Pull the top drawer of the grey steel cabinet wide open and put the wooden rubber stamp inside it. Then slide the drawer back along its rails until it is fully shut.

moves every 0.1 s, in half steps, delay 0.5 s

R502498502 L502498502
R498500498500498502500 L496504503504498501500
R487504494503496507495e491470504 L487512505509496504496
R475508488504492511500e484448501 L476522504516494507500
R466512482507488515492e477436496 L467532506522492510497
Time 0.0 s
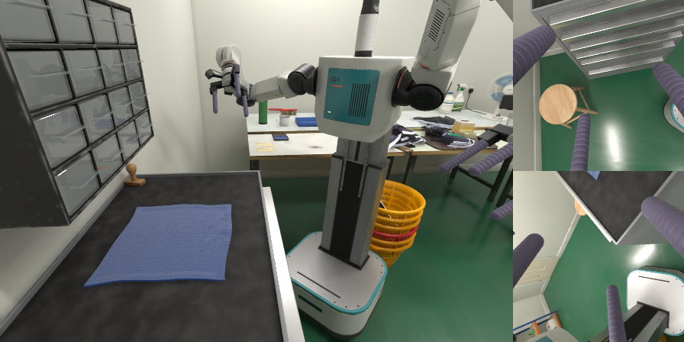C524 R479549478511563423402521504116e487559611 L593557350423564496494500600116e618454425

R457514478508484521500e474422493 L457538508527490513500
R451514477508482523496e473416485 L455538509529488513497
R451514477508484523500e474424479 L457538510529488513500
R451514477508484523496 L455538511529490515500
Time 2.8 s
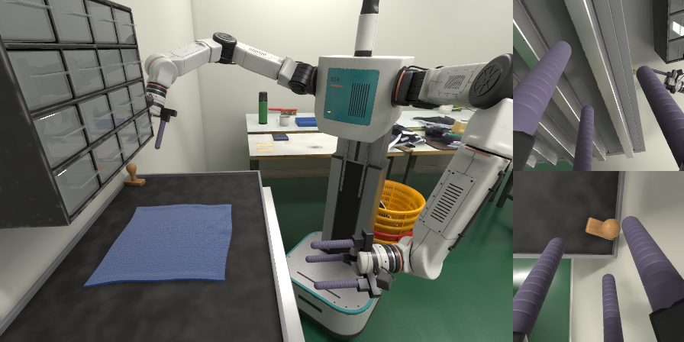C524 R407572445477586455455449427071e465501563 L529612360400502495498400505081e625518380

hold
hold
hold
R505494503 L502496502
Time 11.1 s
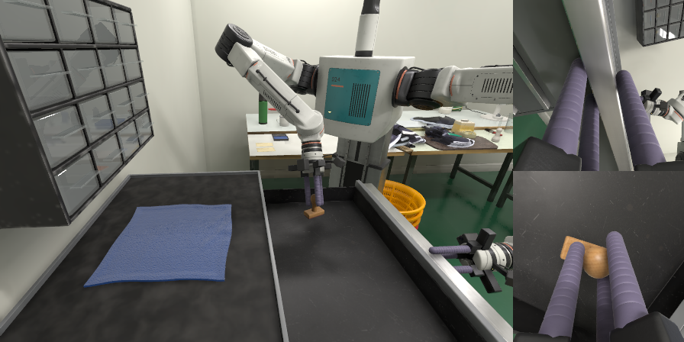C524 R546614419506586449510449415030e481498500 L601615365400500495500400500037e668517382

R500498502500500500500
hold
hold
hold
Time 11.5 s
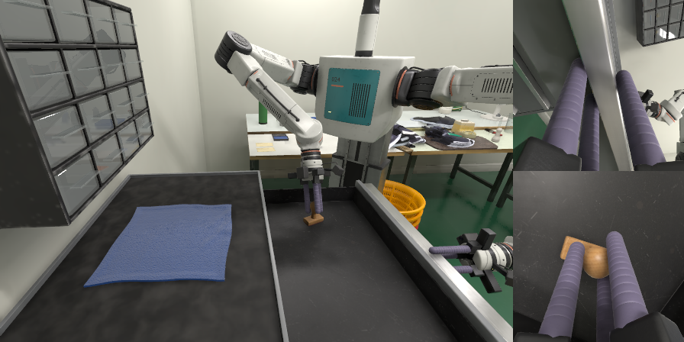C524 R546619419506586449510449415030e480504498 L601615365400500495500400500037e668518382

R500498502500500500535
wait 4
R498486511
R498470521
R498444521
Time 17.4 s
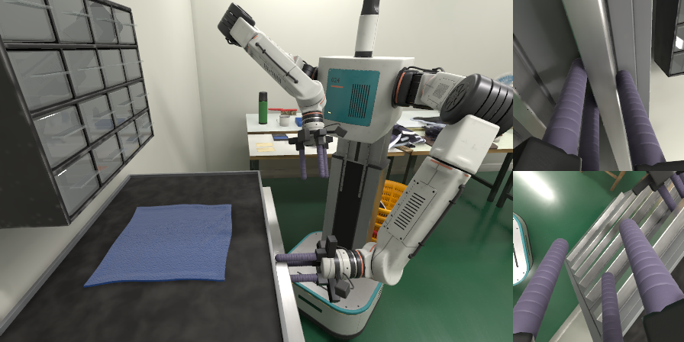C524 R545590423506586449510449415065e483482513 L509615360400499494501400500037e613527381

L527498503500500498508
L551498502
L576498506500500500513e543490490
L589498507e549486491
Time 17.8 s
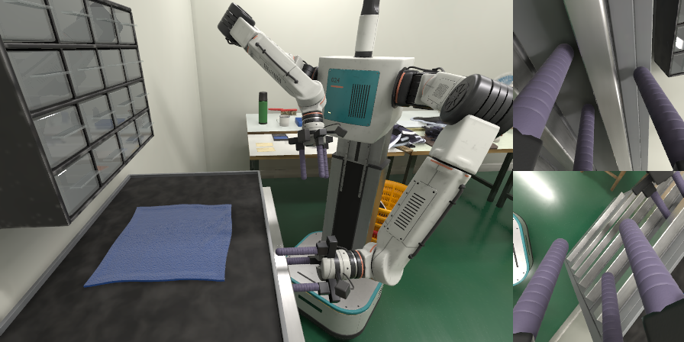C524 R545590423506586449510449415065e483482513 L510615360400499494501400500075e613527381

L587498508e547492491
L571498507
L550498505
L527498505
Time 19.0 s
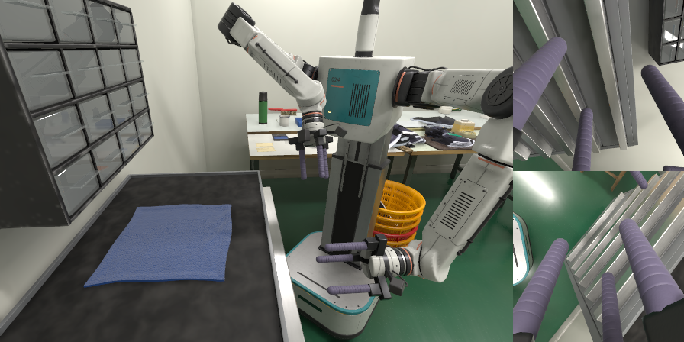C524 R545590423506586449510449415065e483482513 L538615361400500494500400500091e631522378

hold
L499496504
L497496505
hold
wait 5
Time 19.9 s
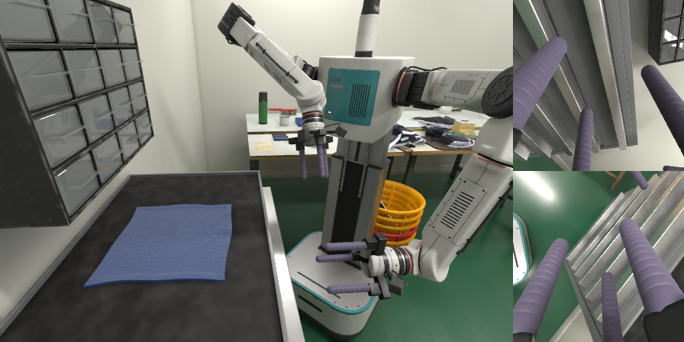C524 R545590423506586449510449415065e483482513 L537615361400500494500400500091e631522378

hold
hold
hold
hold
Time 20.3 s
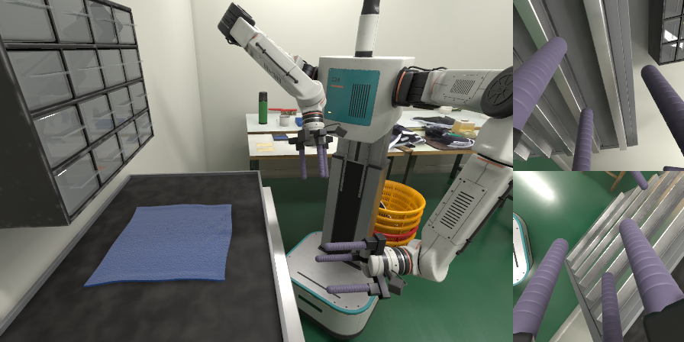C524 R545590423506586449510449415065e483482513 L537615361400500494500400500091e631522378

hold
hold
hold
hold
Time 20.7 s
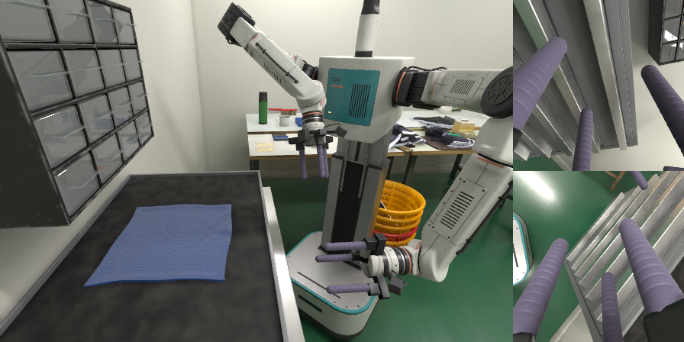C524 R545590423506586449510449415065e483482513 L537615361400500494500400500091e631522378

done
